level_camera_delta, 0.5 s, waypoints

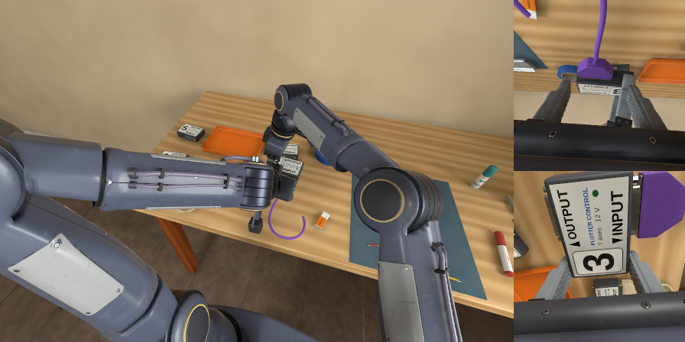R 48 503 509, -16 98 7, -39 0 -92, 64. L 55 460 396, 28 71 65, -92 0 40, 67. Camera 643, 0 73 69, 100 0 0

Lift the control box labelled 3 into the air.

R498497498500501500490 L506505502500500500500
